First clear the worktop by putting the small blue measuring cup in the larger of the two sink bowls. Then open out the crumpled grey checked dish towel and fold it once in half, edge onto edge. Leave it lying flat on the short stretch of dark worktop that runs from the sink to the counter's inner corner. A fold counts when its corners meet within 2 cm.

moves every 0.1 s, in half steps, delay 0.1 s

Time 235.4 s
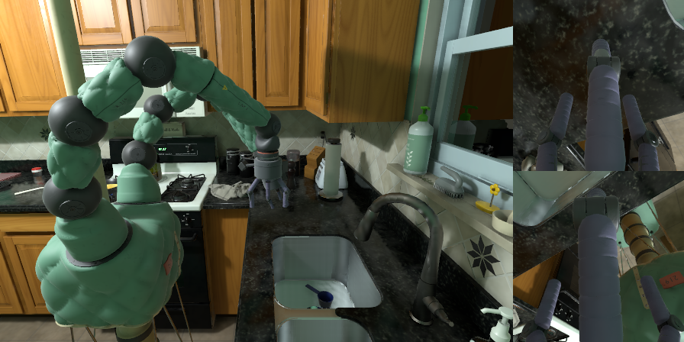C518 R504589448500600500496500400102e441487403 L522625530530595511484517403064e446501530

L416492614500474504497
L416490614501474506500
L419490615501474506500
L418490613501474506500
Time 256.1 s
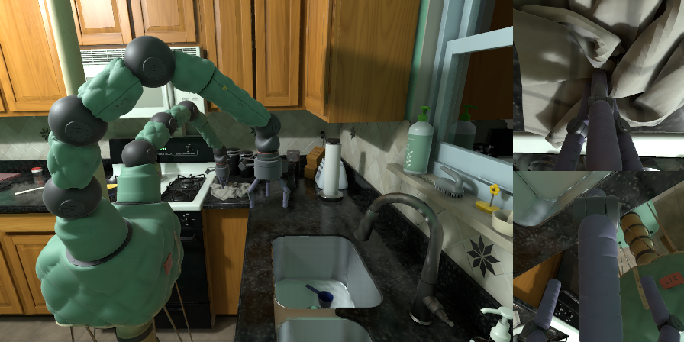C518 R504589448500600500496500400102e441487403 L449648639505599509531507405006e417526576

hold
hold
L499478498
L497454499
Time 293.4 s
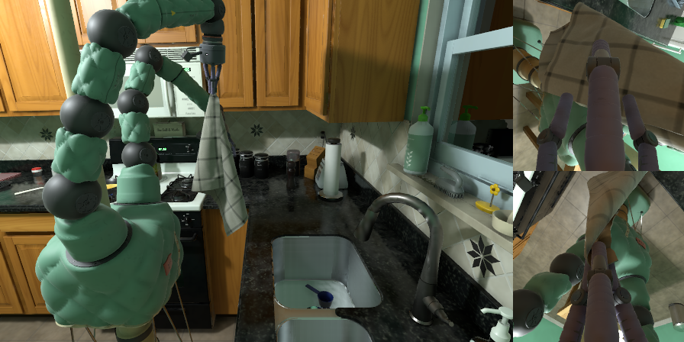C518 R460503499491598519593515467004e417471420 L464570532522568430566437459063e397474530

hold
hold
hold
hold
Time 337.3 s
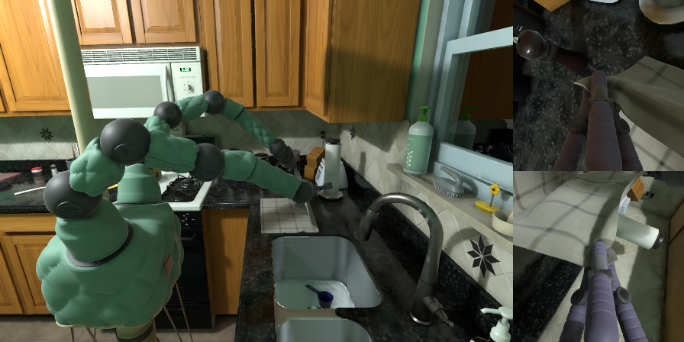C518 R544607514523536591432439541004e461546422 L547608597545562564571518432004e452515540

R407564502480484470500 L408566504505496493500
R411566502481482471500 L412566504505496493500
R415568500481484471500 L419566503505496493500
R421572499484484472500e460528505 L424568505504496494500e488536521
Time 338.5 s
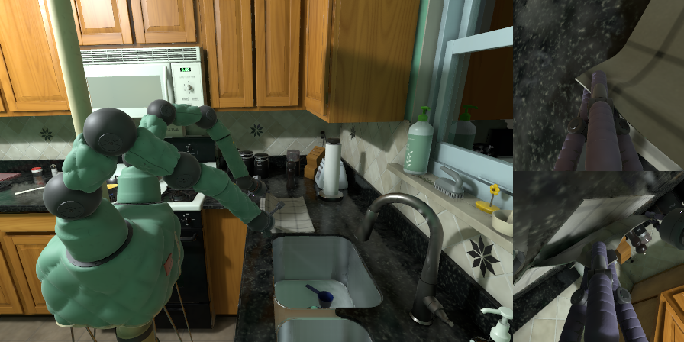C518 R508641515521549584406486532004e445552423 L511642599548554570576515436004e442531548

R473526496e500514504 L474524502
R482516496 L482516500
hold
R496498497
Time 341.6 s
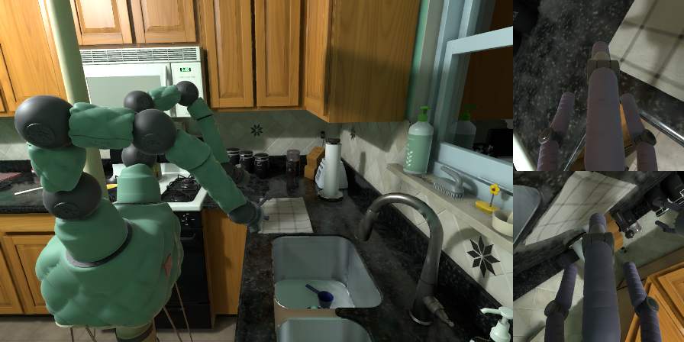C518 R496620488522550584406488531059e438523402 L491619577548553570576515437060e427506537

hold
hold
hold
hold
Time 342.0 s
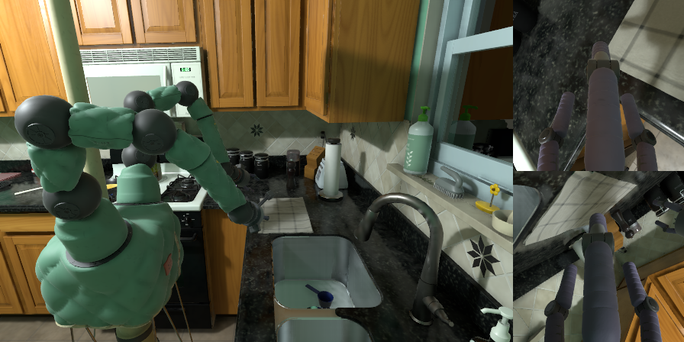C518 R496620488522550584406488531059e438523402 L491619577548553570576515437060e427506537

done
